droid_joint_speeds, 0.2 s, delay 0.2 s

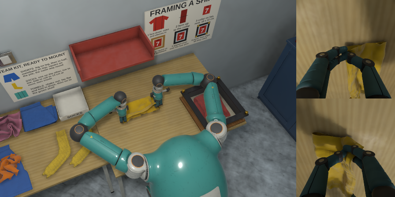R joints 122 55 -72 102 96 -93 -106, 511 -76 55, 2 0 -100, -100 -2 -2, 0, tips 0 -2 142, 12 2 144, -12 6 145. L joints 126 73 -82 114 -79 86 59, 489 168 54, 2 0 -100, 98 -17 2, 0, tips 0 -1 141, 12 -3 144, -12 -3 144. Torso joints 289. Base. Camera -378 395 1491, 53 -25 -81, -41 -91 1

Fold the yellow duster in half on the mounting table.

[-0.05, 0.01, -0.01, 0.04, -0.04, 0.04, 0.02, 1.00, 0.000, 0.000, 0.000, 0.000, 0.000, 0.000, 0.000, 0.000, 0.000, -0.04, -0.01, -0.01, 0.00, 0.00, -0.02, 0.00, 1.00, 0.000, 0.000, 0.000, 0.000, 0.000, 0.000, 0.000, 0.000, 0.000, 0.001, 0.000, 0.000, 0.00]
